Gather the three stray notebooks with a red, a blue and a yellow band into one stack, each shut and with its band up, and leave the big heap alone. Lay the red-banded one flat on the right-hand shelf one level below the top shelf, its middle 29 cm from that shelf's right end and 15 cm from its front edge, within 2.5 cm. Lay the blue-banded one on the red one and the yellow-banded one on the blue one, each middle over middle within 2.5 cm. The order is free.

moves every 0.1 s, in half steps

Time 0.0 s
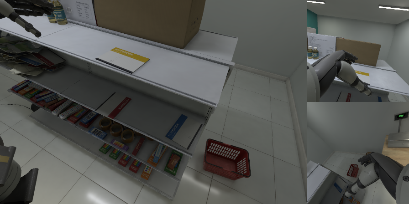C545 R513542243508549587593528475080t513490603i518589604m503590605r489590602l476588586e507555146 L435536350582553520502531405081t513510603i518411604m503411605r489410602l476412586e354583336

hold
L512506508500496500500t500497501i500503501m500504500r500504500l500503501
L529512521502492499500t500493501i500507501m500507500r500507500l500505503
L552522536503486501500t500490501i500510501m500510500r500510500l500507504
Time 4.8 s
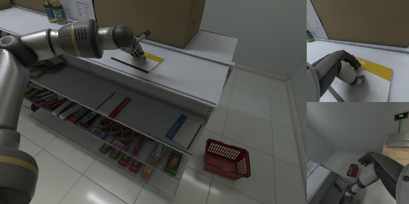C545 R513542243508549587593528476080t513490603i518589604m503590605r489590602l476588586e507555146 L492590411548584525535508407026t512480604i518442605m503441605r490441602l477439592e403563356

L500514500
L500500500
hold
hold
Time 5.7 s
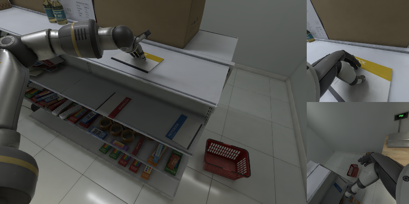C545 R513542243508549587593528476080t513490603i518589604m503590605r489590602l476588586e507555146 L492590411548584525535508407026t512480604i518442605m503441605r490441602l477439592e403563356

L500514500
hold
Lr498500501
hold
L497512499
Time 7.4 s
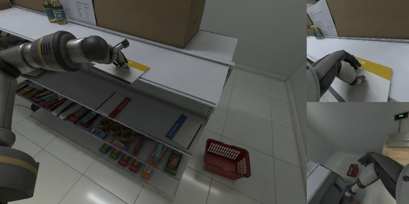C545 R513542243508549587593528476080t513490603i518589604m503590605r489590602l476588586e507555146 L475590390548584526535509407026t512480604i518442605m503441605r489441602l477439592e385574356

L499470498
L500464500r501500500
L500474500r501499500
L500488500r501499500
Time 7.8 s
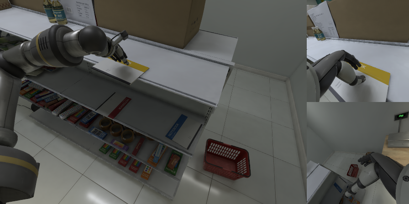C545 R513542243508549587593528476080t513490603i518589604m503590605r489590602l476588586e507555146 L475583390548584525535508407026t512480604i518442605m503441605r489442602l477439592e387576357

hold
hold
L500500496
L506496476496508500500
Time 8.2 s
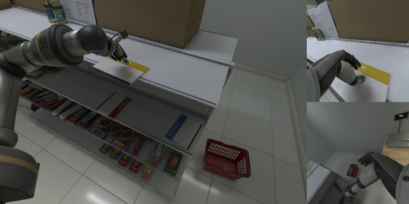C545 R513542243508549587593528476080t513490603i518589604m503590605r489590602l476588586e507555146 L475583390548584525535508407026t512480604i518442605m503441605r489441602l477439592e388576357

L512492453492516501500
L520486428490524502500e507496502
L524484410485532501500e506484498
L526484400484534502500e502466493
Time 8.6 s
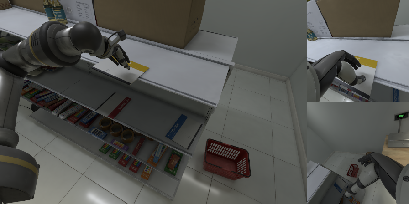C545 R513542243508549587593528475080t513490603i518589604m503590605r489590602l476588586e507555146 L479580374551586509518500402026t512480604i518442605m503441605r489441602l477439592e389575357

L526484400484534502500
L528494399484536502500
L526512405485534499500
L519548426487526499500
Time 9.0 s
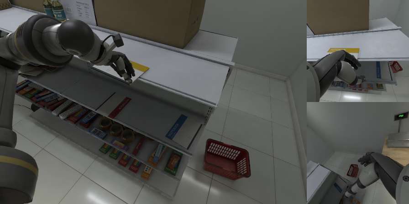C545 R513542243508549587593528475080t513490603i518589604m503590605r489590602l476588586e507555146 L485580352549586487493489401026t512480604i518442605m503441605r489441602l477439592e390567355

L512580453489518498500
L505584479492510497500
L502574493e551664528
L502568499499500498500e548654509
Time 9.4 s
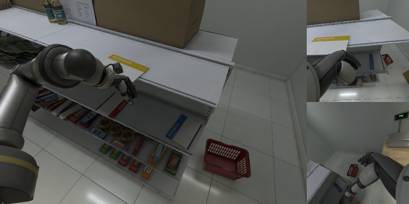C545 R513542243508549587593528475080t513490603i518589604m503590605r489590602l476588586e507556146 L486596345549584478484484403026t512480604i518442605m503441605r489441602l477439592e397593361

L498582505499498498500e529648487
L491598510499498498500e496630472
L488606519501496497500e467612459
L484604532501494497500e455600449
